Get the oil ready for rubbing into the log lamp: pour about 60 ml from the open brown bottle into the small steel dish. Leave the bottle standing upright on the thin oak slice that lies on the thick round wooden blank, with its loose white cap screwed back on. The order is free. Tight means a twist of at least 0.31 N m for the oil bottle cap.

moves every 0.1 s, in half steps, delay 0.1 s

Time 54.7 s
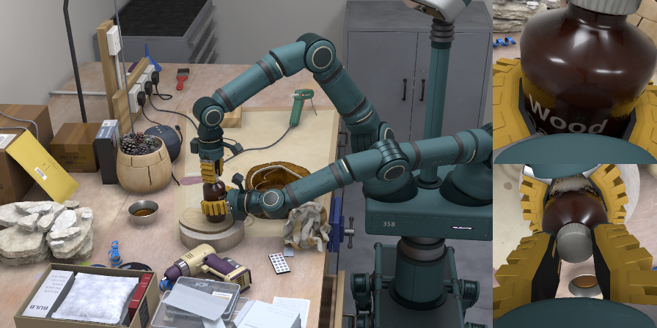C530 R465754680500600500457500410024e538679713 L461775682406509533533500595058e587748682

R500504500500604500500e505500482
R500504500500608500500
R500504500500606500500
R500504500500594500500
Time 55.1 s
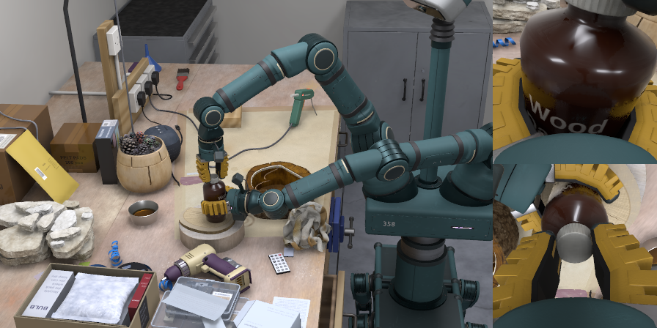C530 R465754680500600500407500463024e540679710 L461775682406509533533500595058e587748682

R500504500500588500500
R500504500500584500500
R501504498498582499500
R501504498499554497500 L496500500500496500490
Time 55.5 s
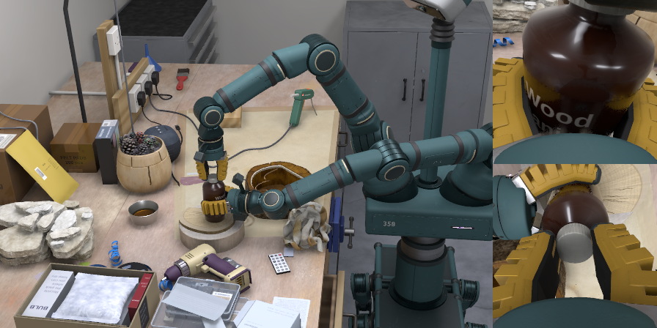C530 R465754680499600500403499523024e540679708 L462775682406509534534500594059e587748682

L496500500500496500490
R501504498500508500500 L497500501500496500490
hold
hold
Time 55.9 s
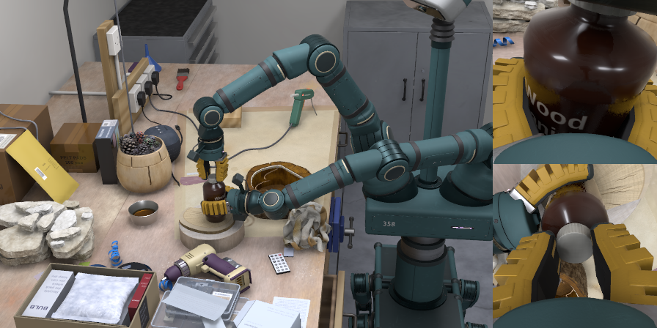C530 R465754680500600500407500537024e541679708 L462775681406509534534499594058e587748682

hold
R501504498500504500520 L496500500500496500522
hold
hold
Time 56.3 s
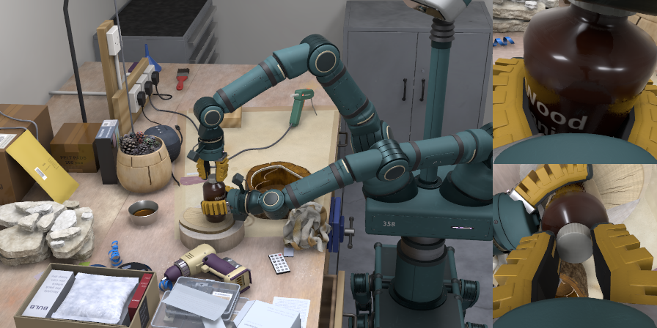C530 R465754680499600500407500537024e541679708 L462775681406509533534499594058e587748682

R501504498501502498500
hold
hold
hold
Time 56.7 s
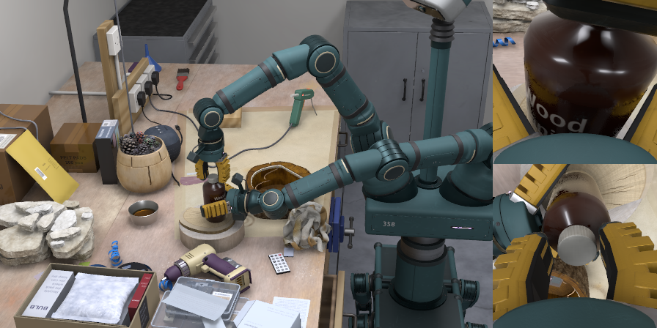C530 R465755680500600500407500538038e541679707 L461775681406509532532499595087e587748682

hold
R498492499 L509500496
R500478500 L525498491
R500454500500500500531 L550492481
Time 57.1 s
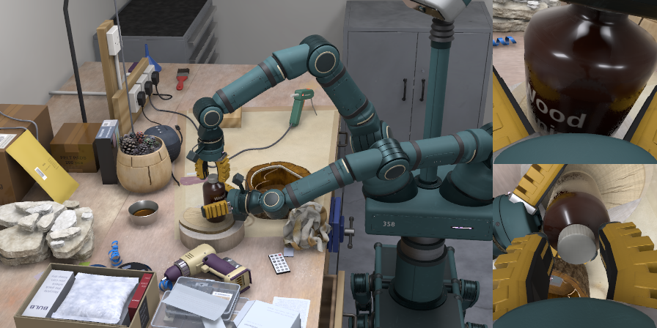C530 R465754680500600500408500538038e541679707 L462775681406509532532500595087e588747681

R502432501 L575490473e548414437
R500416500 L592482467
R500410500 L596474467
R500414500 L591468468
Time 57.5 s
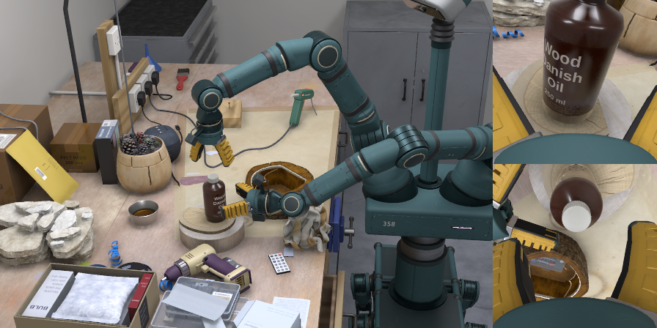C530 R465739680500600500408500538070e542677711 L478772676405509531531500595087e597731669

R501436498 L568474477
R500464500500500500500 L540484487
R497484501 L517492493
L504498497500502500500
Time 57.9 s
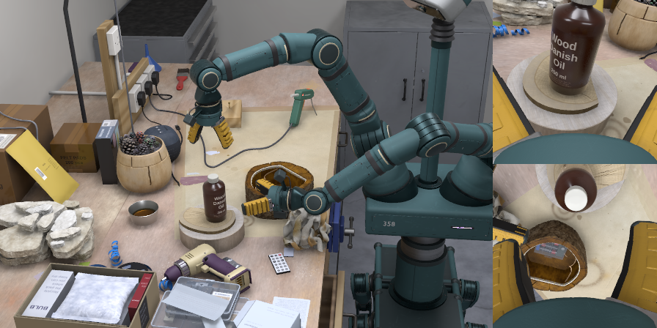C530 R465727680500600500408500538070e543676713 L491768672406509532532500595087e608719661

hold
hold
L500500500
hold
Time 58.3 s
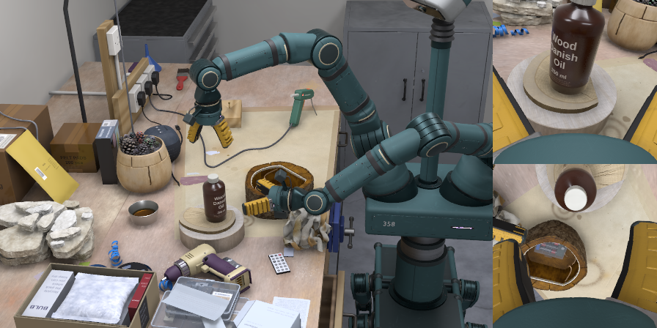C530 R465727680500600500408500538070e543676713 L491767671406509532532500595087e608718661

hold
hold
hold
hold
